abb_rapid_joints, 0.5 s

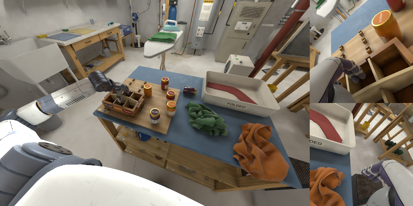R joints 100 83 -79 126 -112 92 -113, 460 -396 243, 0 0 -100, 88 -47 0, 96, tips 15 -12 123, 21 106 124, 4 106 125, -13 107 122, -28 104 102. L joints 12 72 -13 120 51 -68 40, 497 388 77, 2 1 -100, -100 -7 -2, 63, tips 15 -8 124, 24 -85 125, 7 -86 125, -10 -41 65, -21 -39 59. Torso joints 632. Camera 124 29 543, 63 24 -74, 36 -93 0
T_ROB_R: MoveAbsJ [99.8,83.4,-79.3,125.7,-111.8,92.5,-113.1], vmax, fine, tool0;
T_ROB_R: g_MoveTo 96.0;
T_ROB_R: Set_thumb [14.9,-12.0,123.1];
T_ROB_R: Set_index [21.1,105.7,124.2];
T_ROB_R: Set_middle [4.0,106.3,125.3];
T_ROB_R: Set_ring [-12.5,106.7,121.6];
T_ROB_R: Set_little [-28.1,104.4,102.2];
T_ROB_L: MoveAbsJ [11.6,72.4,-12.8,119.9,50.8,-68.0,39.7], vmax, fine, tool0;
T_ROB_L: g_MoveTo 63.0;
T_ROB_L: Set_thumb [14.7,-7.6,124.5];
T_ROB_L: Set_index [24.3,-85.4,125.4];
T_ROB_L: Set_middle [6.7,-85.8,125.2];
T_ROB_L: Set_ring [-9.7,-41.5,64.8];
T_ROB_L: Set_little [-21.4,-39.0,59.5];
Set_torso [632.2];

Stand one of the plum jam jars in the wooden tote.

T_ROB_L: MoveAbsJ [24.4,69.5,-15.5,126.1,59.5,-77.6,32.4], vmax, fine, tool0;
T_ROB_L: Set_thumb [14.8,-7.7,124.5];
T_ROB_L: Set_index [23.3,-85.4,125.4];
T_ROB_L: Set_middle [6.7,-86.0,125.2];
T_ROB_L: Set_ring [-9.7,-40.5,65.8];
T_ROB_L: Set_little [-20.7,-39.2,59.3];
